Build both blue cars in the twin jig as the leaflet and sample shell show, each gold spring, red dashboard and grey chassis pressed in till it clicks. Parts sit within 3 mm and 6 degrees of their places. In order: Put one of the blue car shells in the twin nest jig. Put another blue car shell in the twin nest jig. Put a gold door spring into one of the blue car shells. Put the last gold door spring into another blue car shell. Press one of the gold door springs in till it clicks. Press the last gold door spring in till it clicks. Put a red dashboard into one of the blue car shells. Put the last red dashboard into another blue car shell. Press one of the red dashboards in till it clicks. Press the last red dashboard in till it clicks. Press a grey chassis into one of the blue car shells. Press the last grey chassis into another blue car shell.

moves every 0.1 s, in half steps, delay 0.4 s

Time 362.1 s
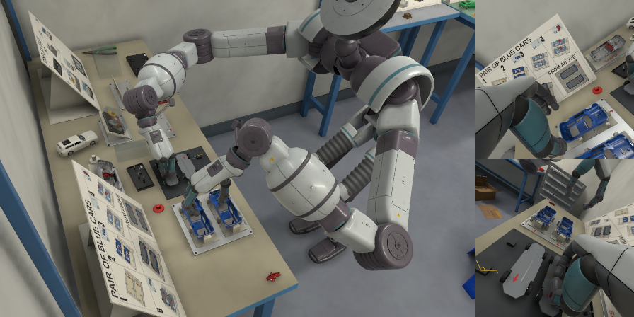C544 R454744480505600498543496410000t524547633i527570635m509555585e472699608 L494716422500600500589500546060t521483653i534402655m510402654e609718394

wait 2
R500490500t500501500i500499500m500499506
R502480504t500503499
R514474516t500505498i500497498m500500501
R530476533t500505498i500496498m500500496
R551484554t500499501i500500501m500500502e506486566
R565494571m500500503
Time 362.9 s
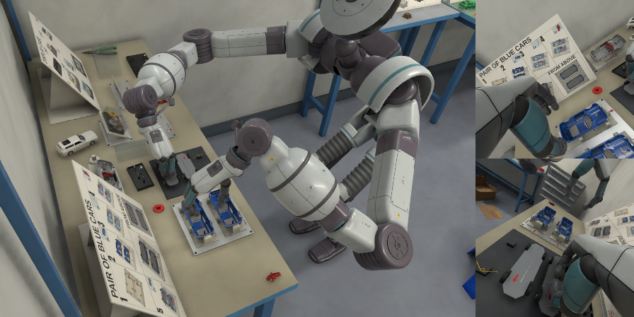C544 R454743480505600498543496410000t524544633i527573635m509554589e472699608 L494716422500600500589500546060t521483653i534402655m510402654e609718394

R570500576500502500500m500500503
R563504569m500501501
R546508549
R528514529
R512512513
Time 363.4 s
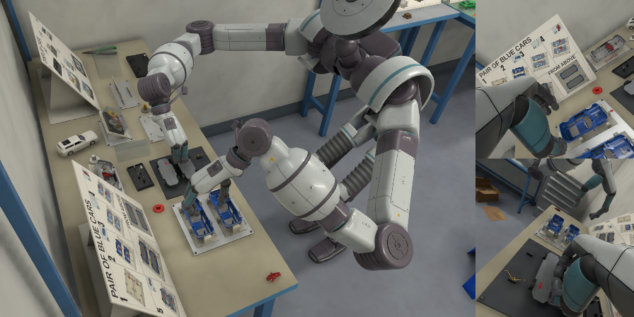C544 R466739492504600498543496410000t524546633i527571636m509554592e473696620 L494716422500600500589500546060t521483653i534402655m510402654e609718394

R504506503502500498500
R500500500e498490496
hold
hold
hold
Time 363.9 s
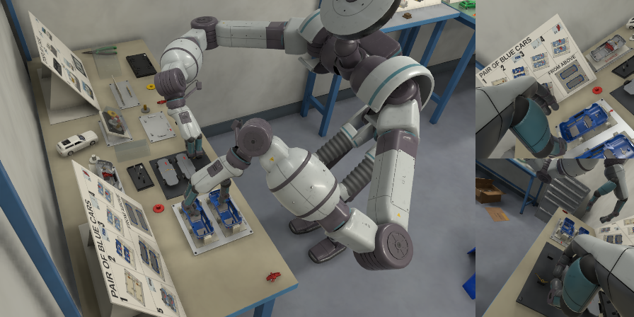C544 R474741501504600498542496410000t524545633i527572636m509555593e477698633 L494716422500600500589500546060t521483653i534402655m510402654e609718394

R502502502
R506504503
R509506505
R509506505
R508506503
R508506503
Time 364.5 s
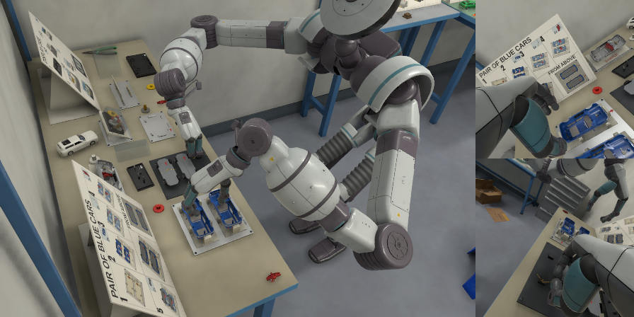C544 R475742501505600499542497409000t524545633i527572636m509555593e477697633 L494716422500600500589500546060t521483653i534402655m510402654e609718394

R508506503
R506508503
R506508503
R506510503
R504510501
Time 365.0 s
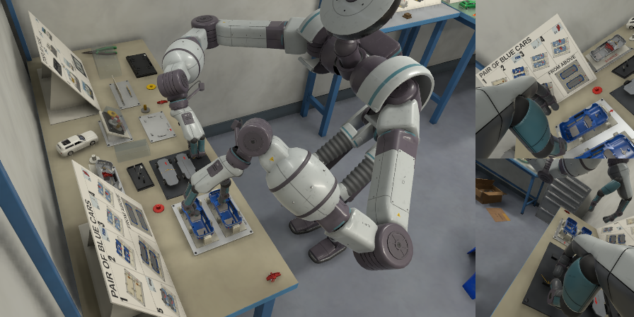C544 R477743502505600499542497409000t524545633i527572636m509555593e477697635 L494716422500600500589500546060t521483653i534402655m510402654e609718394

R502510502
R500510500
R500510500
R500510500
R500508500
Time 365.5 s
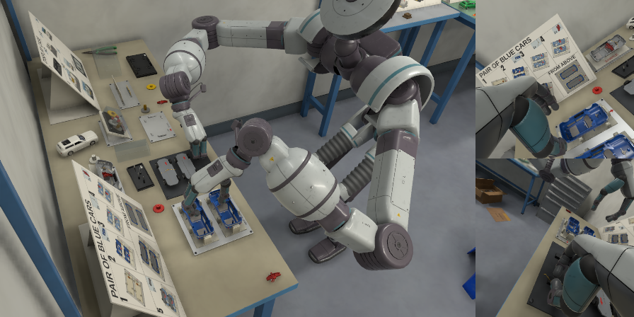C544 R478745503505600498542497409000t524545633i527572636m509555593e478699636 L494716422500600500589500546060t521483653i534402655m510402654e609718394

R500506500
R500504500
R500504500
R500500500
hold
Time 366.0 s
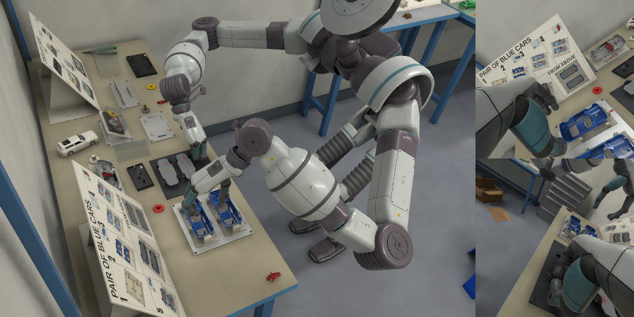C544 R478748503505600499542497409000t524545633i527572636m509555593e478700636 L494716422500600500589500546060t521483653i534402655m510402654e609718394

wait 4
Rt500503500i500497500
R500502500t500505500i501495500
hold
Rt500504500i501496500
Rt500501499i500498499m500500499
Rt500502498m500499496
R500504500t500503498i500496498
Rm500500496
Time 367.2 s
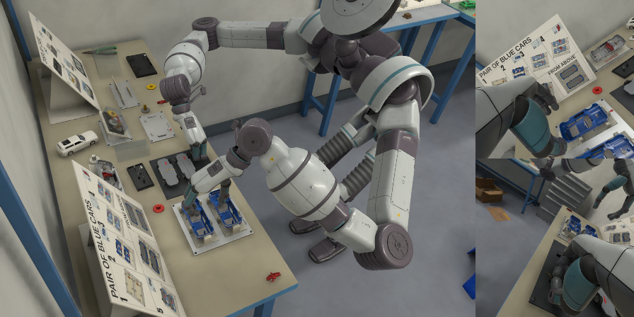C544 R478748503505600498542497409000t524548634i528568636m509555593e478700636 L494716422500600500589500546060t521483653i534402655m510402654e609718394

Rm500500496
R500498500
R500492500m500500496
R500482500i501497499
R500468500
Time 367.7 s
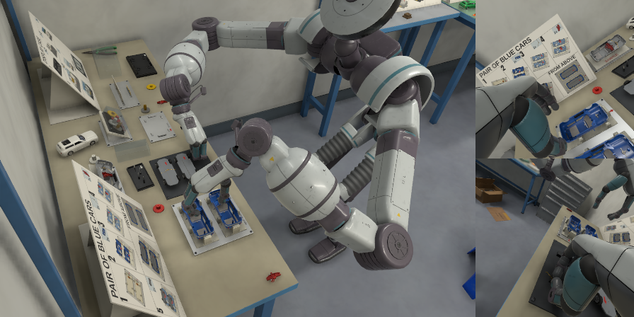C544 R478748503505600498542497409000t524548634i527568635m509554589e478700636 L494716422500600500589500546060t521483653i534402655m510402654e609718394

R493462489m500500501
R478466464
R465480442e480490438
R460494434e482494432
R467502442e487500441
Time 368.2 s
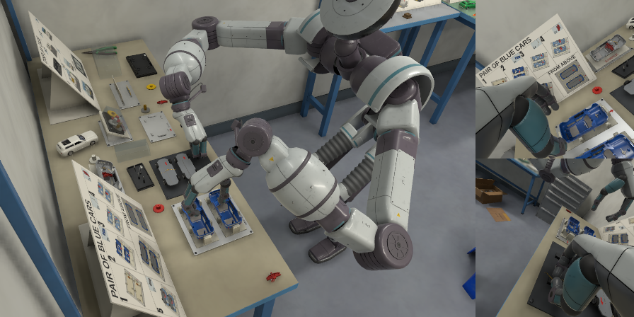C544 R478744503505600498542497409000t524548634i528568636m509554584e478699636 L494716422500600500589500546060t521483653i534402655m510402654e609718394

R477506460e493506461
R485508480e495502478
R493506493e499502492
hold
hold
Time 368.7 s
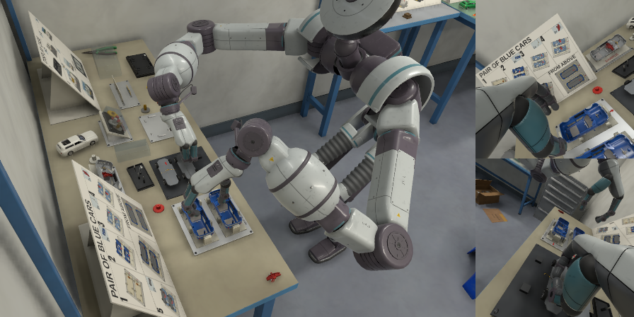C544 R471740490505600499542497410000t524548634i528568636m509554585e474697622 L494716422501600500589500546060t521483653i534402655m510402654e609718394

hold
R502502500498508500500
R500506500498518500500
R500506502500524500500
R502506502500522500500
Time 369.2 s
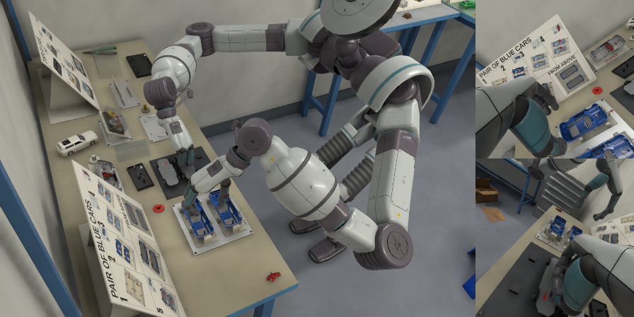C544 R469741487505600499542497409000t524548634i528568636m509554585e473698619 L494716422500600500589500546060t521483653i534402655m510402654e609718394

R502508500498518500500
R500512500498514500500
R500512500500508500500
R500512500
hold
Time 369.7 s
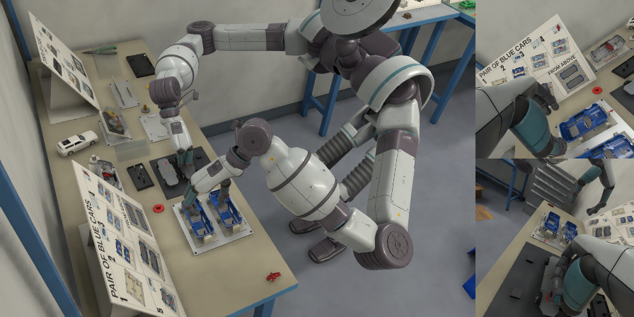C544 R469742488505600498529496404000t524548634i528568636m509554585e474698623 L494716422500600500589500546060t521483653i534402655m510402654e609718394

hold
hold
Rt501501499i500499499
Rt500499500i500499500
Ri500501500
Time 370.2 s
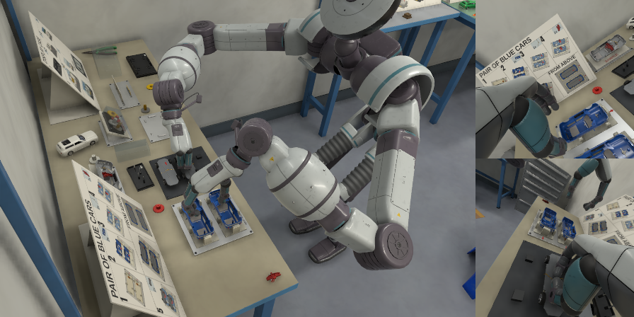C544 R469744487504600497523496403000t524548634i528567636m509554585e475699624 L494716422500600500589500546060t521483653i534402655m510402654e609718394

Rt500499500
Rt500499500i500502500
Rt500498500i500503500
Rt500494500i499506500
Rt500493500i499506500
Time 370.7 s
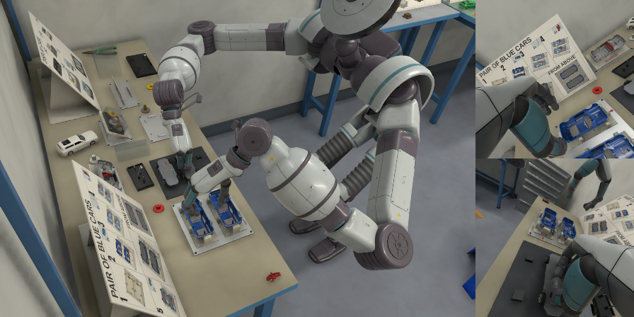C544 R469744487504600497523496403000t524548634i528567636m509554585e475699624 L494716422500600500589500546060t521483653i534402655m510402654e609718394

hold
Rt500496501i500501501
hold
hold
Ri500499500 Lt500501500i499498500m499501500
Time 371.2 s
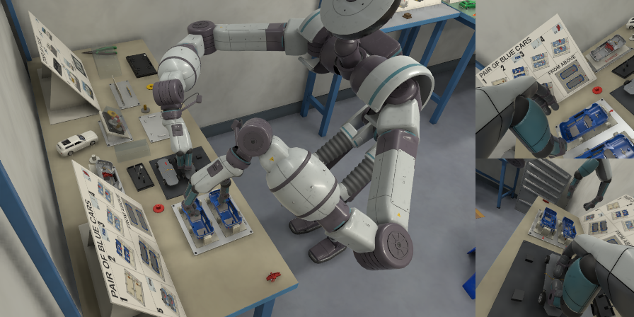C544 R469744487504600497523496403000t524543633i527573635m509554585e475699624 L494716422500600500589500546060t521483653i534402655m510402654e609718394

Rt500500501 Lt500507501i497490502m498512496
Lt500518501i494479501m498532477
Lt500526499i493474499m499540454
Rt500501500 Lt501521499i493483498m500530448
Lt500515498i493489497m501513467
Rt500501500 Lm501504486
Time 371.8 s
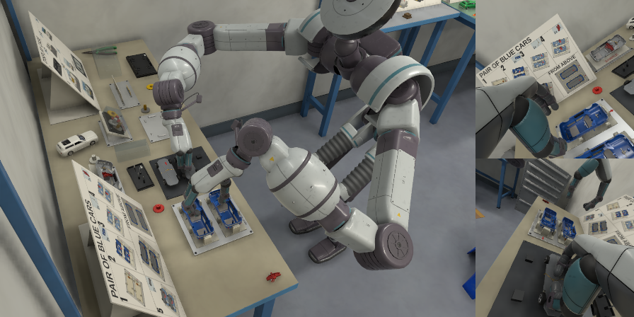C544 R469744487504600497523496403003t524540634i527573636m509554585e475699624 L494716422500600500589500546062t521484654i533399655m509404654e609718394

R500502500t500501500 Lm501501493
hold
Lt500501500
Rt500501500
R500496500i500501500 L497502508t500492501i500503501
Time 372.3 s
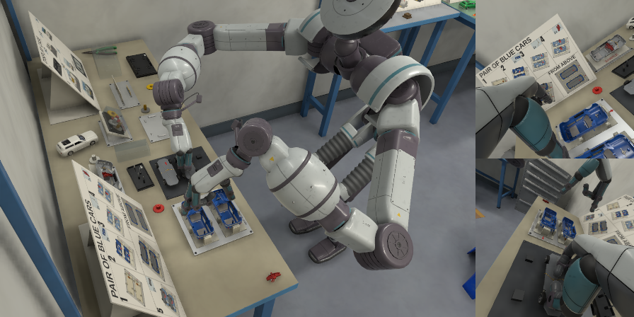C544 R469744487504600497523496403002t524541634i527573636m509554585e475699624 L494716422500600500589500546083t522512652i522372653m508446599e609718394

R500486500e498488502 L493506523t500488502i500507502
R500468500m500500502e496478500 L485512544500500502500t500486501i500510501
R500446500m500500505e496474499 L478516565t500490501i500511501
R493428509m500500506e497468504 L472520582500500502500t500494500i500510500
R479418527m500500505e498460514 L469522590500500502500i500510500
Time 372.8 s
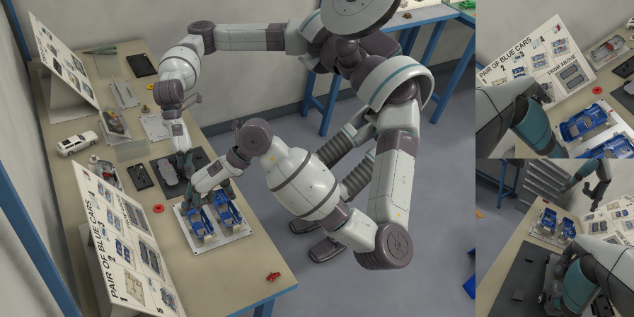C544 R469744488504600497523496403001t524542634i527573636m509554585e475699624 L494716423500600500589500546084t521513652i522371653m509446593e608718394

R464428549500500502500 L469524596502498502500t500500498i500511500
R448448571m500500502 L468524597502498502500t500496499i500511500
R440468584502500502500 L468524597500500504500t500492500i500511500
R434476589e517486558 L468524597500500504500t500490500i500511500e439520544
R434478587504500501500e519482554 L468524597t500489500i500511500e439516544
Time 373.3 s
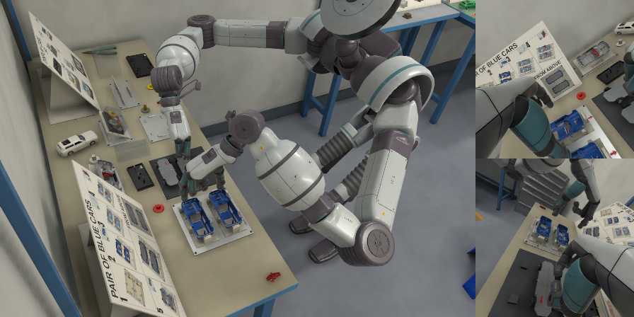C544 R468730490504600497523496403001t524543634i527574636m509554591e474691626 L488721440499600500589501546060t522497654i522388655m509446593e598723399

R436476588e518484552 L468524597502500502500t500490500i501511500e437516548
R440478584502500504500e518490546 L471526592502500502500t500490500i501511500
R443478578e515488538 L474524584t500490500i501506500
R451482564502502502500 L480522565500500502500t500490500i500506500
R465488547 L485522542t500490500
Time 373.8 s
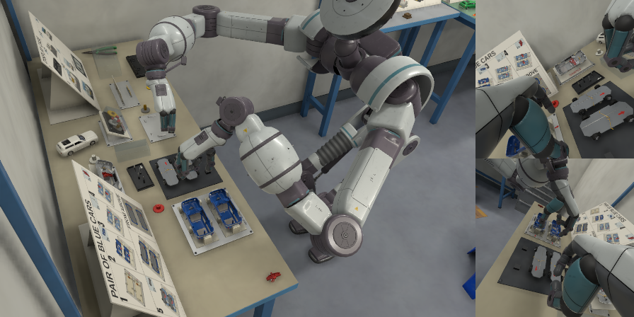C544 R453720510502600498523497403001t524543634i527574636m509554593e478687640 L480727464496600501588503547042t522488653i522405655m509446593e581729410

R481494526502500502500 L492518519500500502500t500500499i500502500
Lt500496499i501507499m500500498
Lt500498500i500501500m500499500
hold
Lt500496500m500500501
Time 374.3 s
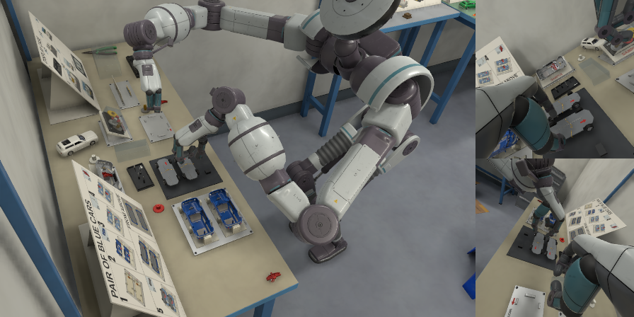C544 R440716529501600498522498403001t524543634i527574636m509554593e482685650 L474733483495600502588503547021t522473654i523416655m509446593e570733421

L498502502i500502499m499500500
L499506504i500499500
L497508504
L497508504
L497508506
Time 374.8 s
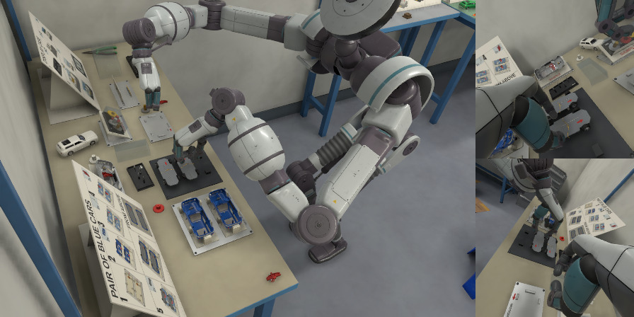C544 R439715530500600499523499403001t524543634i527574636m509554593e482685650 L474734484494600502588504547017t522469653i523418655m509445593e570734421

L497510506500502500500
L497512504
L498512502
L498512502
L498510502
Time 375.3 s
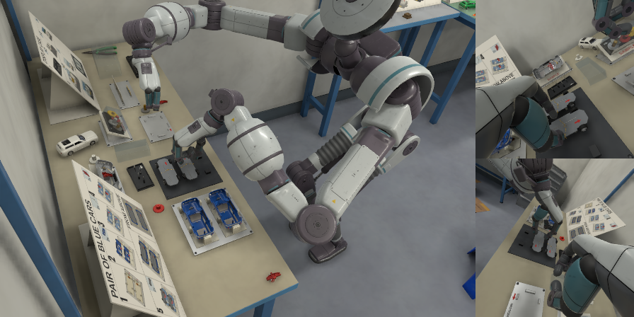C544 R439715530500600499523499403001t524543634i527574636m509554593e482685650 L473736485495600502588504547015t522467653i523418655m508445593e570735422

L500510502
L500510500
L500508500
L500506500
L500504500
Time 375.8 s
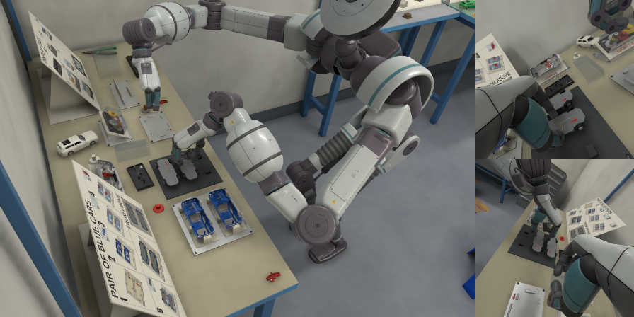C544 R439715530500600499523499403001t524543634i527574636m509554593e482685650 L472739486495600502589504546015t522467653i523418655m508445593e570736423

hold
L500502500
L500504500
hold
L500500500
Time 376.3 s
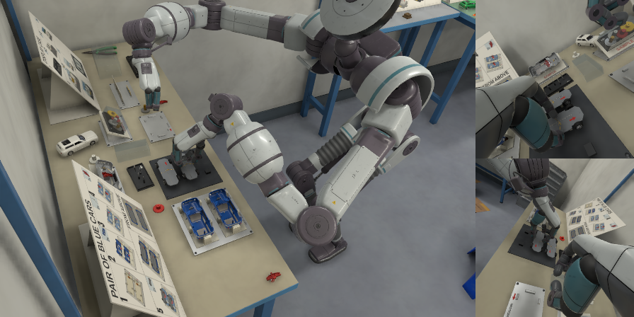C544 R439715530500600499523499403001t524543634i527574636m509554593e482685650 L472740486494600502589504546015t522467653i523418655m508445593e571737423

hold
Li499499500
hold
hold
hold
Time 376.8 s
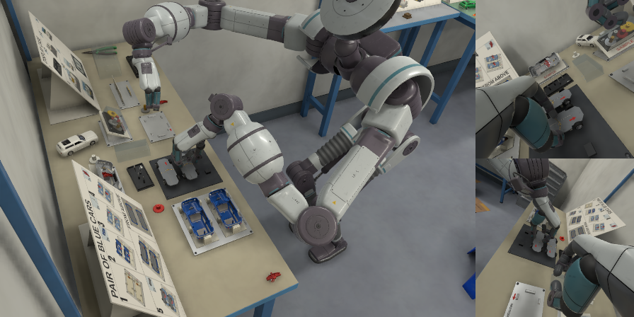C544 R439715530500600499523499403001t524543634i527574636m509554593e482685650 L472740486494600502589504546015t522467653i523418655m508445593e571738423

hold
Lt499499500i500502500
Lt500496500i501505500
L500502500
Li501505500
Lt500501500i500502499
Lt500497499i500505498m501500498
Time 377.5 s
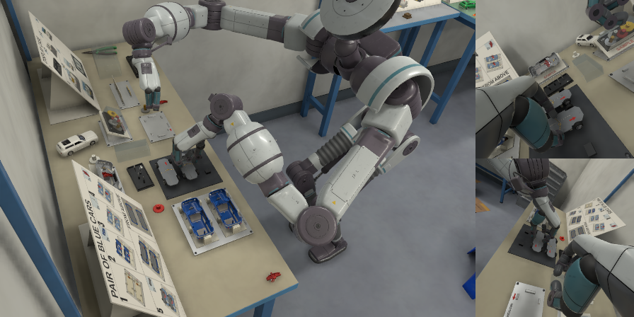C544 R439715530500600499523499403001t524543634i527574636m509554593e482685650 L472740486494600502589504546014t521467653i523418655m508445593e571737423

Lm501501496
hold
Lm500500496
Lm500500496
Lm500500496
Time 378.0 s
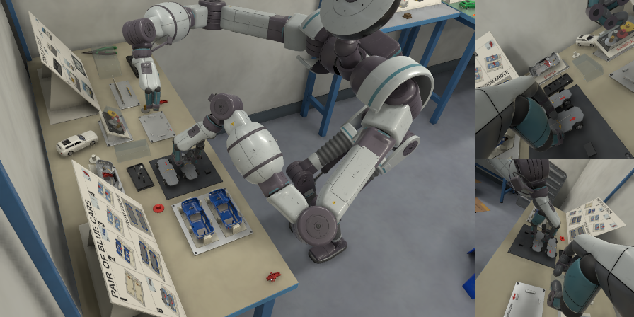C544 R439715530500600499523499403001t524543634i527574636m509554593e482685650 L472740486494600502589504546012t521465653i523421654m508445592e571738423

L500498500
L500490500m500499497
L500478498
L503460490
L505454473
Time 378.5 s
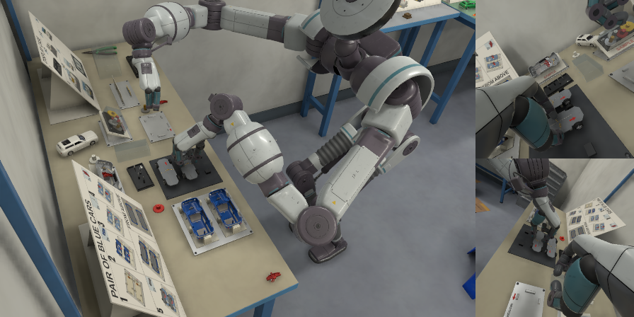C544 R439715530500600499523499403001t524543634i527574636m509554593e482685650 L472740486495600502589504546011t521465653i523421654m509446586e571738423

L511468438498498498500
L517486405498498496500e546478450
L521496389498498496500e564480444
L520498387496498497500e566482448
L519500391496498497500e565484454
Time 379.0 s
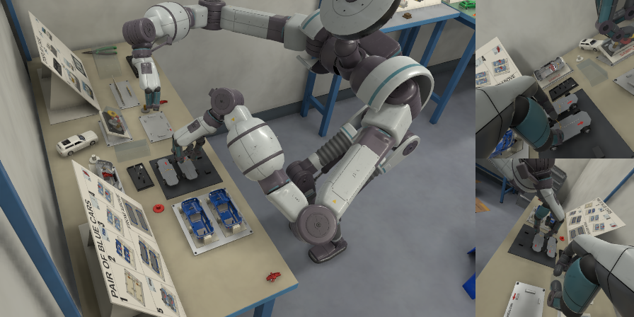C544 R439715530500600499523499403001t524543634i527574636m509554593e482685650 L473733483494600502589504546012t521465653i523421654m509445583e570735422

L519502393496498497500e563484456
L518504397498498496500e560484460
L516510413498498496500
L511520444498498498500
L505524473
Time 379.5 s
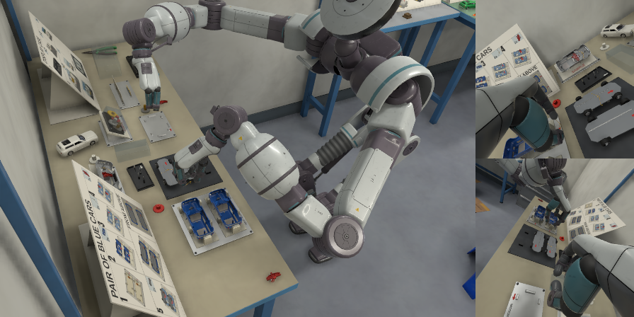C544 R439715530500600499523499403001t524543634i527574636m509554593e482685650 L478732455498600499588503548012t521465653i523421654m509445583e584730409

L501516490
hold
hold
L498504502498498498500
L496508502496498499500
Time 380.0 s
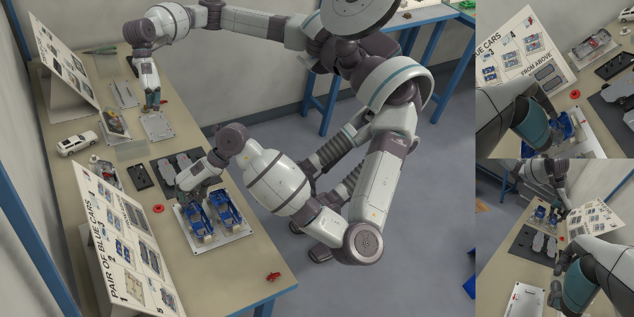C544 R439715530500600499523499403001t524543634i527574636m509554593e482685650 L481736439500600497587502549012t521465653i523421654m509445583e596728403

L497510504494498497500
L498510502494498497500
L498506502
hold
hold
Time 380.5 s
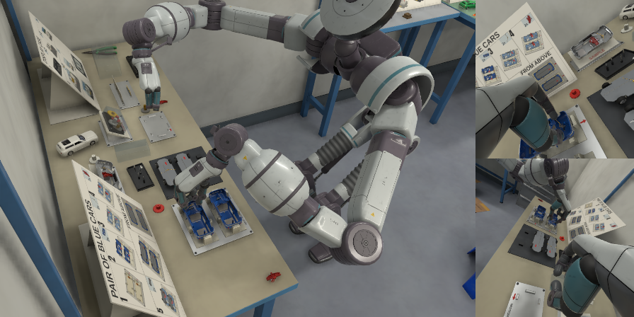C544 R439715530500600499523499403001t524543634i527574636m509554593e482685650 L480737439500600495587502550012t521465653i523421654m509445583e595729403

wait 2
L500502500
L500504498
hold
L500502500
L500502500
hold
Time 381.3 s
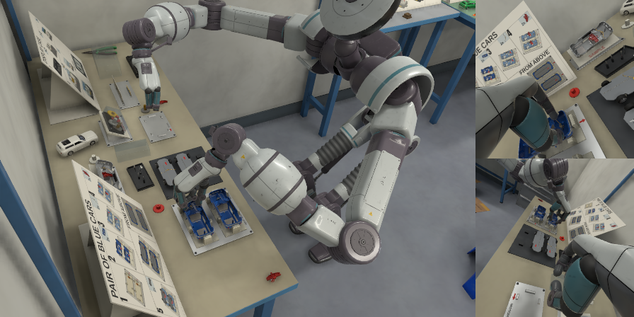C544 R439715530500600499523499403001t524543634i527574636m509554593e482685650 L480738439502600493586502550012t521465653i523421654m509445583e594729404

hold
hold
hold
Lt500498500i500501500m500501504
Lt500501500i500497500m500501505
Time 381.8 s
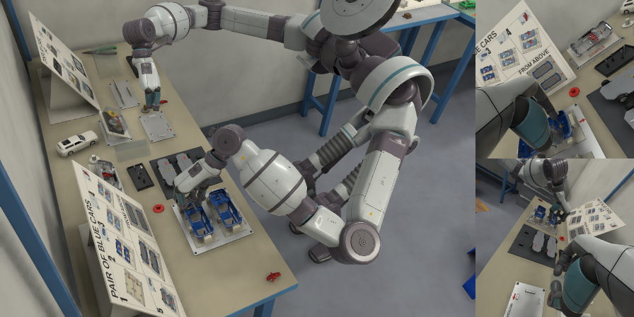C544 R439715530500600499523499403001t524543634i527574636m509554593e482685650 L480739439502600493586502550012t521465653i523421654m509445583e594729404

Li499496500m500500504
Lt500502500i499495500m500500503
Li499497500m500500503
Li500499500
Lm500500503
Lm499500503
L500496500
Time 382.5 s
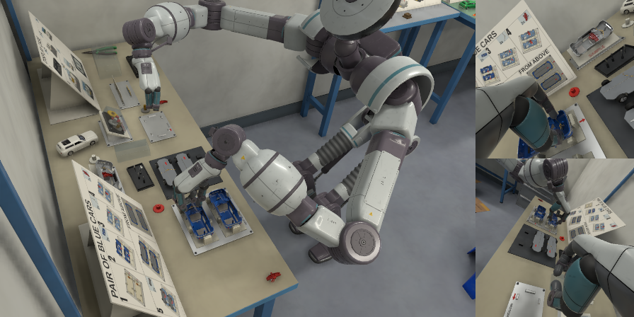C544 R439715530500600499523499403001t524543634i527574636m509554593e482685650 L480739439502600493586502550014t521466653i523418654m509446588e594729404

L500486500
L500476500
L493470511502500502500
L484470530504502501500
L469478556504502501500e448494522
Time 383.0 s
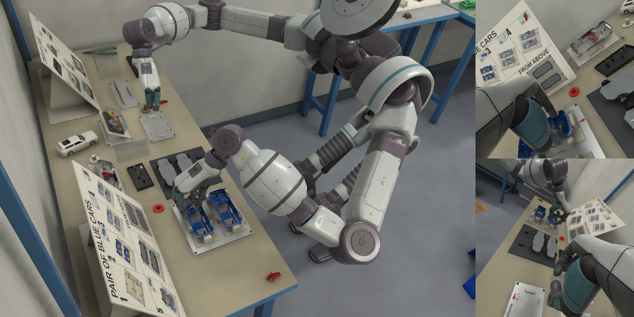C544 R439715530500600499523499403001t524543634i527574636m509554593e482685650 L480739439502600493586502550015t521467653i523417654m508446593e594729404

L453490580504504503500e436502534
L445498595505504505500e429510545
L444502602507504507500e428514551
L445500597507504507500e432512553
L449500591507504505500e438510552
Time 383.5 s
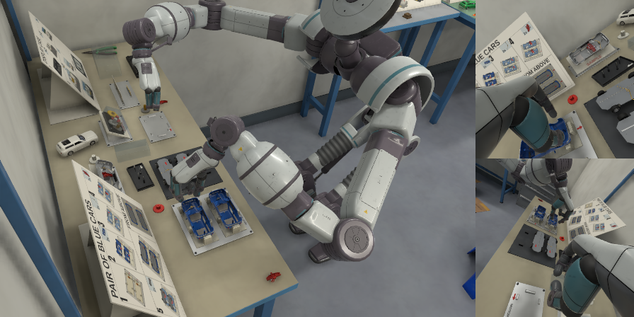C544 R439715530500600499523500403001t524543634i527574636m509554593e482685650 L477732445501600495587502550015t521467653i523417654m508446593e588727406

L459504574505502505500e453508544
L472512550504502503500
L485514524
L495508509
L500502502500500502500
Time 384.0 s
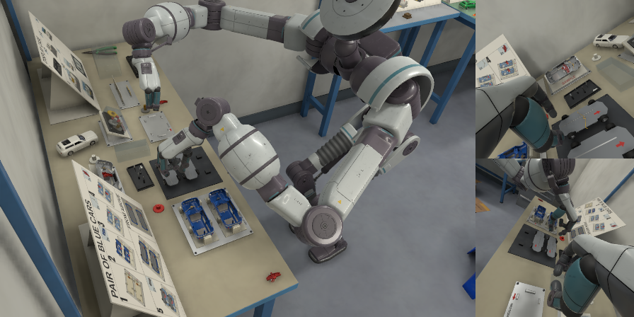C544 R439715530500600499523500403001t524543634i527574636m509554593e482685650 L463732469496600501588503547015t521467653i523417654m508446593e570730419

hold
hold
L498502500
L496506502
L497508504
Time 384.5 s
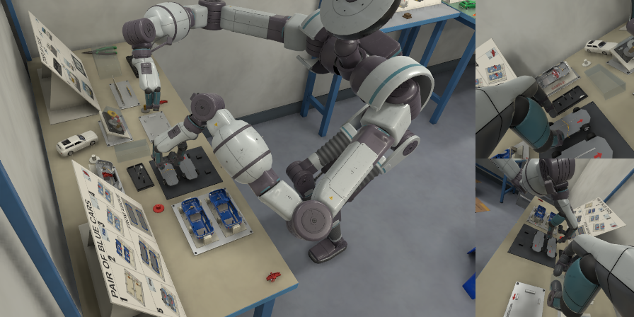C544 R439715530500600499523499403001t524543634i527574636m509554593e482685650 L459734476495600503589504546015t521467653i523417654m508446593e566731423

L497508506
L497508506
L497510506
L497512504
L498512502
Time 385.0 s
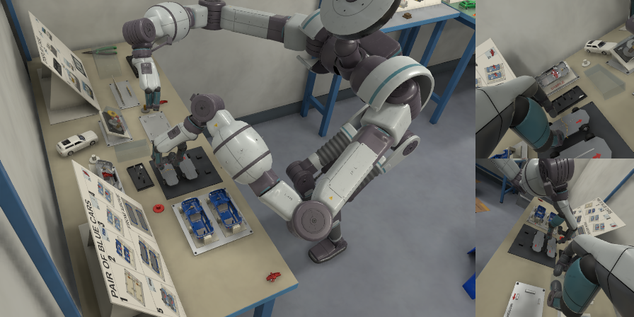C544 R439715530500600499523499403001t524543634i527574636m509554593e482685650 L458735477494600503589504546015t521467653i523417654m508446593e566732423

L498510502
L500510500
L500512500
L500512500
L500510500
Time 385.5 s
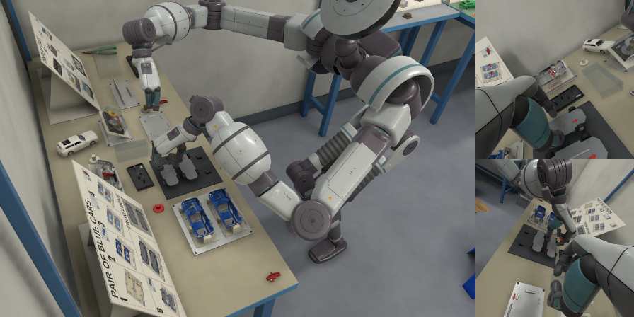C544 R439715530500600499523499403001t524543634i527574636m509554593e482685650 L458737478494600503589504546015t521467653i523417654m508446593e566733424

hold
L500504500
hold
L500504500
Lt500498500i500501500m500500499
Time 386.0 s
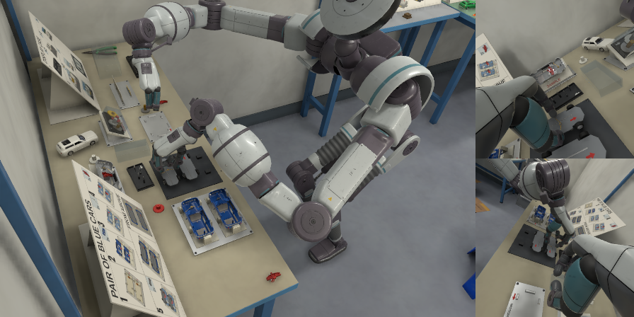C544 R439715530500600499523499403001t524543634i527574636m509554593e482685650 L458740478494600503589504546015t521467653i523417654m508446593e567735425

Lt500496499i500503499m501500497
L500500500m501501496
Li500503499m500500496
Lm500500496
Lm500500496
